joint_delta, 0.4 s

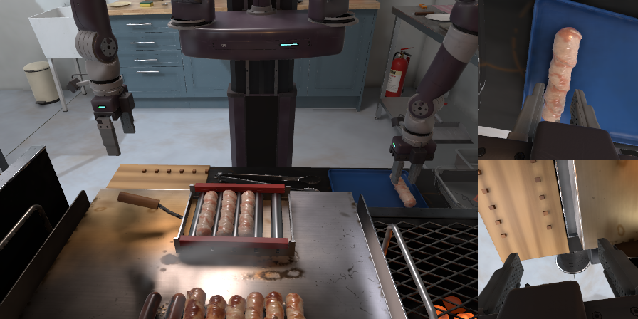R joints 28 42 15 120 -1 4 -117, 336 -333 223, 0 0 -100, 100 0 0, 94. L joints 48 70 24 99 1 -13 -47, 248 395 51, -1 0 -100, 3 -100 0, 35. Torso joints 858. Base. Camera 1025 13 625, -83 -8 -55, -7 100 -3

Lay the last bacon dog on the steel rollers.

R501500500501501499498500 L492549495449496505511500 B500500500
